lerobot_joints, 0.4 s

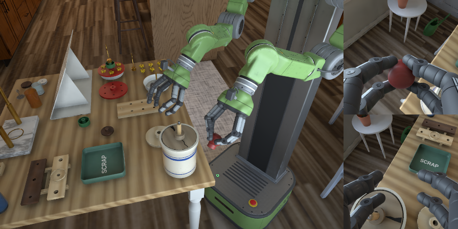R joints -19 -52 91 70 141 78 -89, 548 -111 284, 72 -4 -70, -7 -100 -1, 47, tips 18 -31 146, 18 31 147, -18 31 146, -18 -31 147. L joints -16 -49 87 78 11 -85 138, 543 129 300, 71 4 -71, 13 -99 7, 5, tips 21 9 144, 18 -12 144, -18 -11 144, -18 13 144. Torso joints 778. Base. Camera 953 433 831, -49 -58 -66, -74 67 -4
{"right_j1.pos": -18.6, "right_j2.pos": -51.8, "right_j3.pos": 90.9, "right_j4.pos": 70.1, "right_j5.pos": 140.9, "right_j6.pos": 78.3, "right_j7.pos": -88.9, "right_grip.pos": 37, "right_thumb_x.pos": 18.4, "right_thumb_y.pos": -31.3, "right_thumb_z.pos": 146.3, "right_index_x.pos": 18.4, "right_index_y.pos": 31.3, "right_index_z.pos": 146.8, "right_middle_x.pos": -18.4, "right_middle_y.pos": 31.4, "right_middle_z.pos": 146.5, "right_ring_x.pos": -18.4, "right_ring_y.pos": -31.3, "right_ring_z.pos": 146.8, "left_j1.pos": -15.6, "left_j2.pos": -49.3, "left_j3.pos": 86.6, "left_j4.pos": 77.5, "left_j5.pos": 10.7, "left_j6.pos": -85.3, "left_j7.pos": 138.4, "left_grip.pos": 4, "left_thumb_x.pos": 20.8, "left_thumb_y.pos": 9.4, "left_thumb_z.pos": 144.0, "left_index_x.pos": 18.4, "left_index_y.pos": -11.9, "left_index_z.pos": 144.1, "left_middle_x.pos": -18.4, "left_middle_y.pos": -11.3, "left_middle_z.pos": 144.2, "left_ring_x.pos": -18.4, "left_ring_y.pos": 13.0, "left_ring_z.pos": 144.4, "t1.pos": 778.4, "forward.pos": 0.0, "left.pos": 0.0, "turn_left.pos": 0.0}

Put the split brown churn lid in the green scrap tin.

{"right_j1.pos": -28.6, "right_j2.pos": -61.1, "right_j3.pos": 87.4, "right_j4.pos": 79.6, "right_j5.pos": 140.0, "right_j6.pos": 74.9, "right_j7.pos": -85.2, "right_grip.pos": 37, "right_thumb_x.pos": 18.4, "right_thumb_y.pos": -31.8, "right_thumb_z.pos": 146.5, "right_index_x.pos": 18.4, "right_index_y.pos": 31.6, "right_index_z.pos": 146.9, "right_middle_x.pos": -18.4, "right_middle_y.pos": 31.4, "right_middle_z.pos": 146.7, "right_ring_x.pos": -18.4, "right_ring_y.pos": -31.6, "right_ring_z.pos": 146.9, "left_j1.pos": -15.2, "left_j2.pos": -50.0, "left_j3.pos": 85.7, "left_j4.pos": 78.7, "left_j5.pos": 9.8, "left_j6.pos": -83.2, "left_j7.pos": 138.8, "left_grip.pos": 0, "left_thumb_x.pos": 18.6, "left_thumb_y.pos": -3.4, "left_thumb_z.pos": 137.5, "left_index_x.pos": 18.4, "left_index_y.pos": 9.4, "left_index_z.pos": 133.3, "left_middle_x.pos": -18.4, "left_middle_y.pos": 8.8, "left_middle_z.pos": 134.3, "left_ring_x.pos": -18.4, "left_ring_y.pos": -9.3, "left_ring_z.pos": 133.5, "t1.pos": 778.3, "forward.pos": -0.1, "left.pos": -0.1, "turn_left.pos": 0.0}
